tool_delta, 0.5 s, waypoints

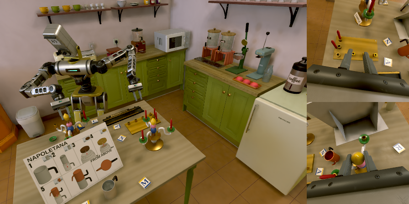R -591 683 887, 39 69 -61, -84 0 -54, 32. L -140 727 1156, 28 72 -63, -92 0 -40, 30. Base. Camera 914, -2 55 84, 100 3 0

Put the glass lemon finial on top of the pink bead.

R500500500500500500490 L457407563522501476500 B500500500
